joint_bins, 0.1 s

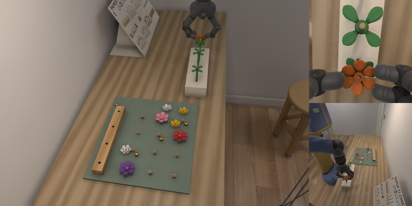R joints 82 64 -101 101 -71 -8 114, 688 -488 141, 2 1 -100, 97 23 2, 36, tips 0 -32 159, 15 27 160, -15 27 160. Torso joints 899. Base. Camera 427 575 817, 31 -63 -71, -92 -38 -6

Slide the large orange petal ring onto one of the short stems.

127 128 128 128 129 128 128 35 128 128 128 128 128 128 128 128 128 128 128 128 128
